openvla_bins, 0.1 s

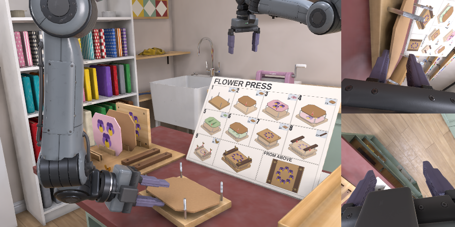R 294 -262 1267, 3 91 41, 97 -13 21, 94. L -25 190 744, 86 22 46, 25 -97 -2, 36. Base. Camera 1286, -4 -97 -26

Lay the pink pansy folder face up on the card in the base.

128 128 128 128 128 128 255 125 129 126 128 128 128 97 128 128 128
